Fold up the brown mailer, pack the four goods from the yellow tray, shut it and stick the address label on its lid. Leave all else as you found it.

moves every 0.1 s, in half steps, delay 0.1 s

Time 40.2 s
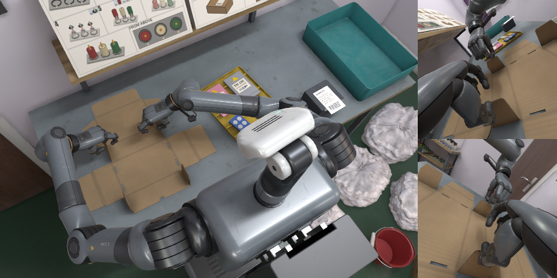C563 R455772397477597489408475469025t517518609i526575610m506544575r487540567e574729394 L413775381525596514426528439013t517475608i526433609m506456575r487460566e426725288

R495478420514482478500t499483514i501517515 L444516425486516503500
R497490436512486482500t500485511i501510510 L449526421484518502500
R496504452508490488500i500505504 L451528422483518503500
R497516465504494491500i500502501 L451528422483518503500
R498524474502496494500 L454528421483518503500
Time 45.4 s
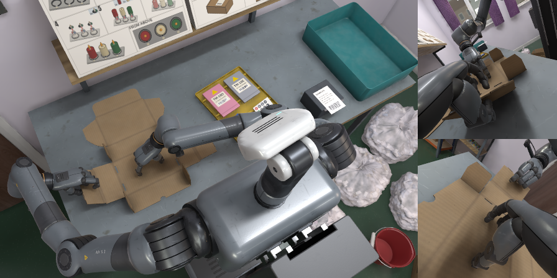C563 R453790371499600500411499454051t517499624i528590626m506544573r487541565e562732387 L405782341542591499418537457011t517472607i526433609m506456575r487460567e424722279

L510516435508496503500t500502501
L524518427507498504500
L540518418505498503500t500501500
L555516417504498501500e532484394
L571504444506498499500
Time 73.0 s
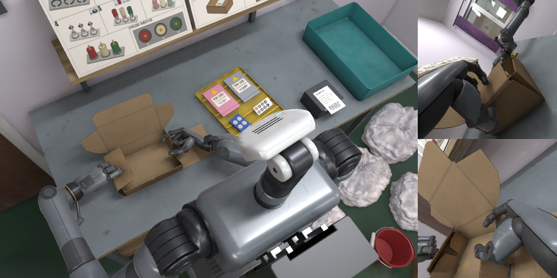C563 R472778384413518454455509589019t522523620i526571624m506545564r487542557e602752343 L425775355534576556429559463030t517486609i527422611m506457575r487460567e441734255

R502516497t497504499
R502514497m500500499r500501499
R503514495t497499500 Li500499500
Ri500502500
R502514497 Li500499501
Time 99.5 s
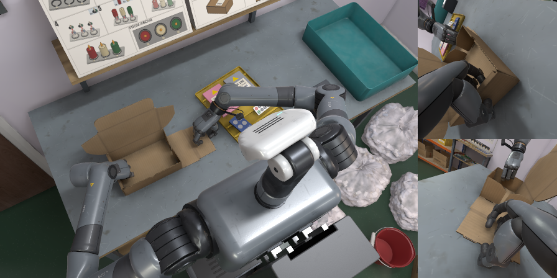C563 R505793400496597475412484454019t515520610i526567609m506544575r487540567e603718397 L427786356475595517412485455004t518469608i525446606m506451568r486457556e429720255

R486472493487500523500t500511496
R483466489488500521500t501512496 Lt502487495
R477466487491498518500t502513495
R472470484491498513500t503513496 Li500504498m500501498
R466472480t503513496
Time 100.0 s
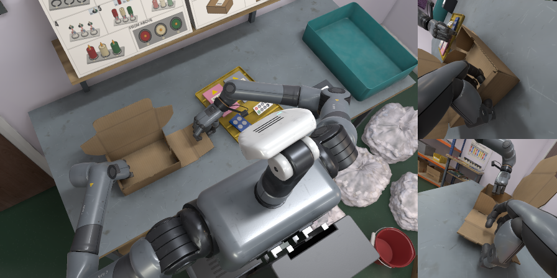C563 R503784400479592467417466457018t515522607i526567609m506544575r487540567e607719395 L427786356475595517412485455004t518470608i525447605m506452568r486457556e429720255

R463480476495498504500
R466490475495498504500t502510500 Li500503498
R469488477
R473472480500500500500t501501504
R465454477504500498500t501497504
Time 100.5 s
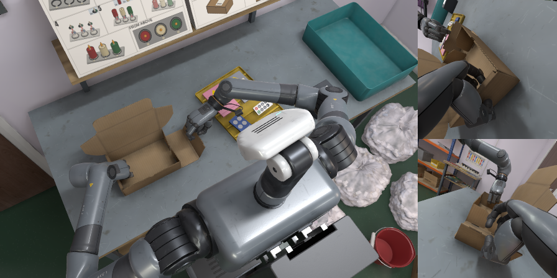C563 R495777395478591466418464457006t517533604i526567609m506544575r487540567e604718397 L427787356475595517412485455004t518470608i525447605m506452567r486457556e429720255

R445436471507502497500t500496502e478472526 L506508502
R432438462507504500500t500494502e465474527 L506508502499502497500
R424458459508504503500t499494501
R422480458508504503500 L505508503m500502499
R426496460508504503500
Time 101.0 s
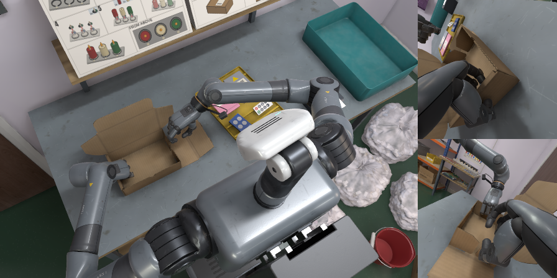C563 R477764385477593473416467456013t517526607i526567609m506544575r487540567e594715402 L427787356476596517412485455004t518470608i525446605m506452567r486457556e429720255

R434510466511504502500
R441520470514504500500 L503508502
R457520478513502499500 Li500503499
R479510491
L504508501
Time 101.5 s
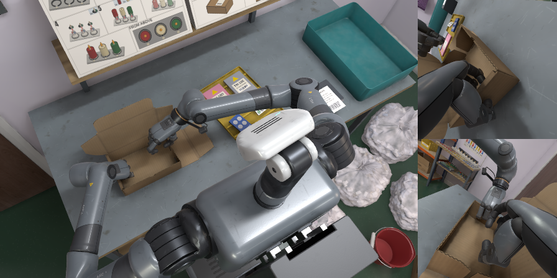C563 R464767379477596482415471455014t517526607i526567609m506544575r487540567e582717402 L427787356476596517412485455004t518470608i525446605m506452567r486457556e429720255

hold
hold
R500502500 L503508502
R505500503
R534490520496500499500
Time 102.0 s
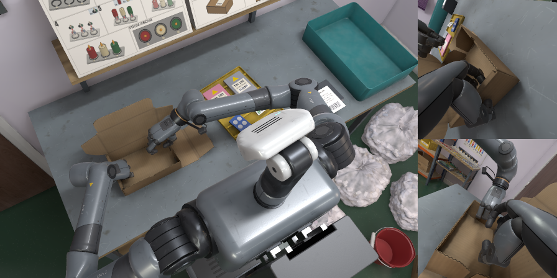C563 R465767379477596482415471455014t517526607i526567609m506544575r487540567e583717402 L427787356476596517412485455004t518470608i525447605m506452567r486457556e429720255

R567480540492498497500
R582478547492498497500
R582482547492498497500e568472499
R578496545491496496500e561478495
R575510543491496496500e553488489
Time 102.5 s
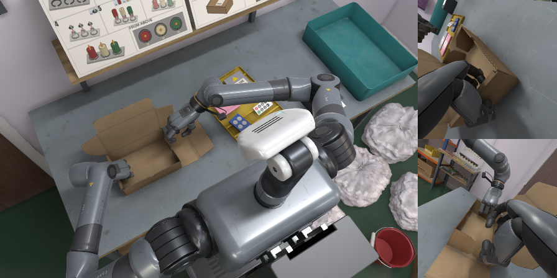C563 R485763389479595476416470456014t517526607i526567609m506544575r487540567e600711402 L427787356476596517412485455004t518470608i525447605m506452567r486457556e429720255

R573526541491496496500e546496485
R570538539492496497500
R562550536492498497500
R554554531495498497500
R541558525497498498500
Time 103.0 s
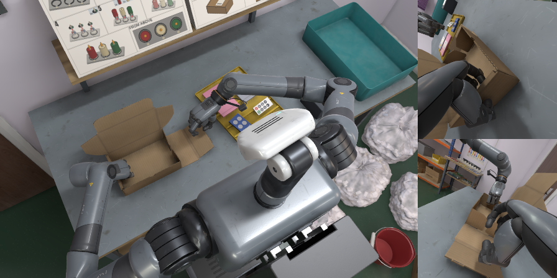C563 R503773399482593469416469456014t517526607i526567609m506544575r487540567e610712398 L427787356476596517412485455004t518470608i525447605m506452567r486457556e429720255

R528560516497500498500
R518562509
R508558506e486520496
R488538497
R473516490
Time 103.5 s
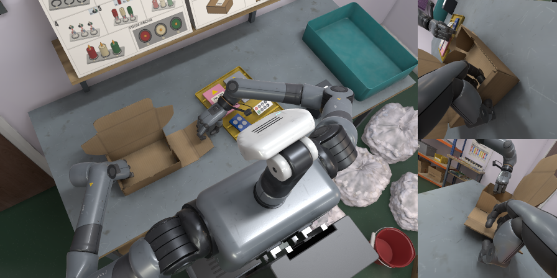C563 R507788401482593467416469456014t517526607i526567609m506544575r487540567e607718396 L427787356476596517412485455004t518470608i525447605m506452567r486457556e429720255

R471504486
R479498488
R482480491499500502500
R483464493 Lt501486495
R477450492498500503500
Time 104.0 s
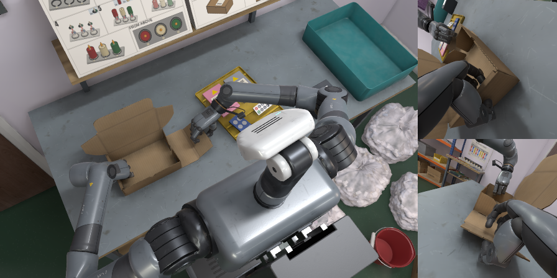C563 R501784398482593467416468456014t517525607i526567609m506544575r487540567e605718397 L427787356476596517412485455004t518470608i525447605m506452567r486457556e429720255

R468440486498500506500t501500500
R462442482e492480516
R457448478502500501500
R448450473503500502500
R440456467503502502500t500501500
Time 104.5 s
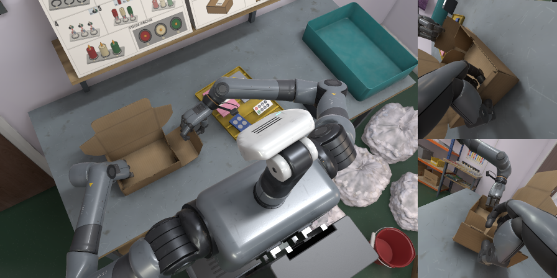C563 R490769392479592468417466456015t518525608i526567609m506544575r487540567e602714400 L427787356476596517412486455004t518470608i525446605m506452567r486457556e429720255

R429468462505504503500
R423482461508504503500
R426496460509502504500t499501500
R431508464511504502500t499501500 Li500502499
R438520466512504501500t499501500e447504503
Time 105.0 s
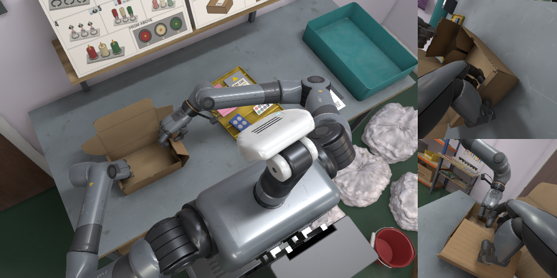C563 R470765382477594475416468456014t518526608i526567609m506544575r487540567e588715403 L427787356476596517412485455004t518470608i525446605m506452567r486457556e429720255

R448524473514504500500
R471518486
hold
Rt500499501
hold
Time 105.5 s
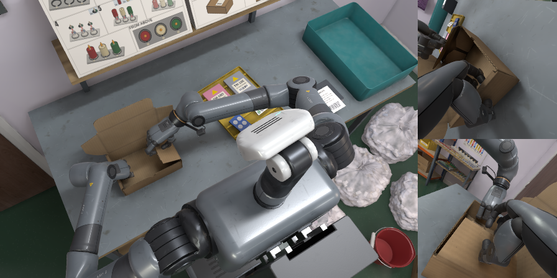C563 R463769378476595482415470456012t517527607i526567609m506544575r487540567e581716403 L427787356476596517412485455004t518470608i525446605m506452567r486457556e429720255

R502500504t500498501
R525474517505502503500
R558442532509504508500 Li500502500
R579440540508504513500t500498501
R585456545507506514500
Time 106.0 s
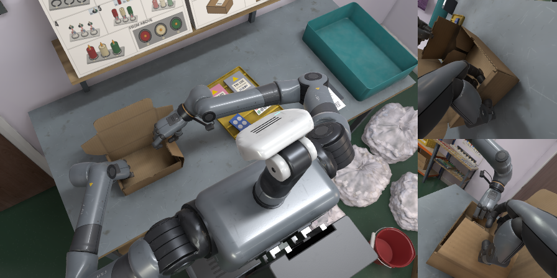C563 R474759384471595487416468456014t517525608i526567609m506544575r487540567e595710404 L427787356476596517412485455004t518470608i525446606m506452567r486457556e429720255

R599482554509506516500
R615502562509506518500t500500499
R616516560508506520500t500501499
R605528555508506520500
R576550541507508519500
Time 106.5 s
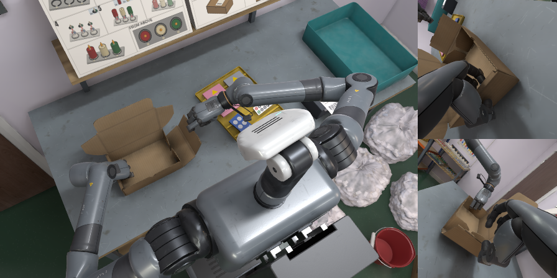C563 R502759399454589498420458458014t517525607i526567609m506544575r487540567e625702393 L427787356476596517412485455004t518470608i525446606m506452567r486457556e429720255

R546574525506508516500e531544453
R525584517506506513500e512558457 Le498498499
R513578509506506513500t500498500i500502500e502562461
R492548497505506511500
R469518485502504508500
